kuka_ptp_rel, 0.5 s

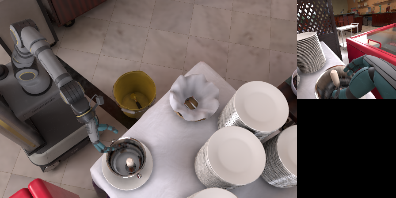R joints 18 17 -73 87 14 33 70, 159 -545 979, 54 -54 -65, -76 -64 -10, 47, tips 13 9 104, 18 69 105, 4 69 105. Torso joints 314. Camera 71 -804 1949, 27 29 -92, 79 -62 3

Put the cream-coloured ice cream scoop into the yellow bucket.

PTP_REL {A1 6.94, A2 -0.32, A3 4.01, A4 1.06, A5 2.81, A6 -5.68, A7 -6.40}
GRIP(47.6)
